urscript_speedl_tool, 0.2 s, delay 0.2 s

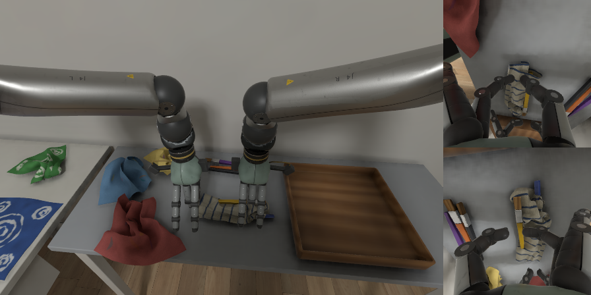R 82 502 378, 0 100 0, -11 0 -99, 20, tips 0 -22 128, 23 97 134, 0 16 129, -23 99 132. L -72 498 359, 13 98 -13, 12 12 99, 8, tips 0 14 145, 23 -103 129, 0 -12 146, -23 -101 131. Base. Camera 552, 0 65 76, 100 0 0

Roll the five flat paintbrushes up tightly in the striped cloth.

speedl(in_tool([-0.001, -0.001, 0.020, 0.00, 0.00, 0.00]), a=5) # right
rq_move(207) # right
set_thumb([0.000, 0.000, 0.000]) # right
set_index([0.000, 0.011, -0.006]) # right
set_middle([0.000, 0.000, 0.000]) # right
set_ring([0.000, 0.000, 0.000]) # right
speedl(in_tool([0.001, 0.002, 0.053, 0.00, 0.00, 0.00]), a=5) # left
rq_move(238) # left
set_thumb([0.000, 0.000, 0.000]) # left
set_index([0.000, 0.000, 0.000]) # left
set_middle([0.000, 0.000, 0.000]) # left
set_ring([0.000, 0.000, 0.000]) # left
set_base([0.000, 0.000, 0.00])
